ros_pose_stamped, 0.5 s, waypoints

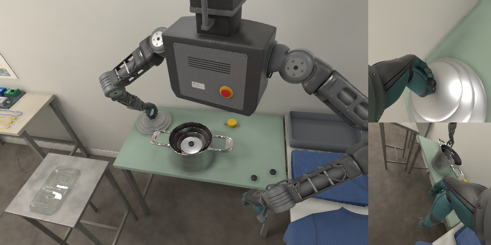R -242 -245 213, -7 -15 -99, 46 87 -17, 79, tips 15 0 124, 21 93 125, 4 94 126, -12 94 122. L 186 568 56, 0 -1 -100, -100 9 0, 23, tips 15 -28 124, 24 -66 125, 5 -67 124, -10 -42 56. Base. Camera -692 -291 1171, 58 40 -71, 47 -87 -11
right_pose: {position: {x: -0.2420, y: -0.2451, z: 0.2132}, orientation: {x: -0.240, y: -0.967, z: 0.082, w: 0.018}}
right_gripper: {position: 0.0789}
right_thumb: {thumb_x: 0.0150, thumb_y: -0.0002, thumb_z: 0.1243}
right_index: {index_x: 0.0206, index_y: 0.0933, index_z: 0.1255}
right_middle: {middle_x: 0.0044, middle_y: 0.0940, middle_z: 0.1256}
right_ring: {ring_x: -0.0125, ring_y: 0.0943, ring_z: 0.1220}
left_pose: {position: {x: 0.1856, y: 0.5682, z: 0.0561}, orientation: {x: 0.674, y: -0.739, z: 0.002, w: 0.003}}
left_gripper: {position: 0.0230}
left_thumb: {thumb_x: 0.0151, thumb_y: -0.0285, thumb_z: 0.1238}
left_index: {index_x: 0.0236, index_y: -0.0656, index_z: 0.1246}
left_middle: {middle_x: 0.0054, middle_y: -0.0673, middle_z: 0.1243}
left_ring: {ring_x: -0.0098, ring_y: -0.0423, ring_z: 0.0563}
base: {forward: 0.0000, left: 0.0000, turn_left: 0.000}

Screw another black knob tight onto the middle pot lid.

right_pose: {position: {x: -0.2414, y: -0.2461, z: 0.2134}, orientation: {x: -0.240, y: -0.967, z: 0.083, w: 0.017}}
right_gripper: {position: 0.0786}
right_index: {index_x: 0.0206, index_y: 0.0931, index_z: 0.1254}
right_middle: {middle_x: 0.0043, middle_y: 0.0942, middle_z: 0.1256}
right_ring: {ring_x: -0.0124, ring_y: 0.0945, ring_z: 0.1220}
left_pose: {position: {x: 0.1860, y: 0.5691, z: 0.0540}, orientation: {x: 0.118, y: -0.993, z: 0.004, w: 0.002}}
left_gripper: {position: 0.0084}
left_thumb: {thumb_x: 0.0182, thumb_y: -0.0539, thumb_z: 0.1141}
left_index: {index_x: 0.0219, index_y: -0.0529, index_z: 0.1209}
left_middle: {middle_x: 0.0054, middle_y: -0.0544, middle_z: 0.1197}
left_ring: {ring_x: -0.0098, ring_y: -0.0415, ring_z: 0.0567}
